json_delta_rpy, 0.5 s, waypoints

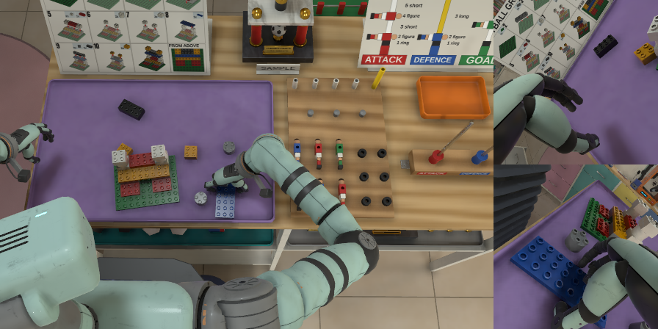R 367 -184 809, -16 1 -99, 2 100 0, 37, tips 13 5 94, 13 73 95, 5 36 62. L 431 249 923, 0 0 -100, -96 29 0, 43, tips 12 -11 104, 20 -67 105, 5 -67 105. Base. Camera 19 -237 1949, 35 0 -94, 1 -100 0

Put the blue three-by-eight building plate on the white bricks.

{"right": {"position": {"x": -0.4, "y": 0.2, "z": -1.9}, "rotation": {"roll": 0.4, "pitch": 0.1, "yaw": 0.6}, "grip": 0.35, "thumb": {"thumb_x": -0.2, "thumb_y": 6.4, "thumb_z": -3.9}, "index": {"index_x": 0.0, "index_y": -6.0, "index_z": -3.7}, "middle": {"middle_x": -0.1, "middle_y": 0.3, "middle_z": -0.3}}, "left": {"position": {"x": 0.3, "y": 0.6, "z": -0.5}, "thumb": {"thumb_x": 0.1, "thumb_y": -0.1, "thumb_z": 0.0}, "index": {"index_x": -0.8, "index_y": -0.6, "index_z": 0.0}, "middle": {"middle_x": 0.0, "middle_y": 0.1, "middle_z": 0.0}}, "base": {"forward": -0.2, "left": 0.2, "turn_left": 0.0}}
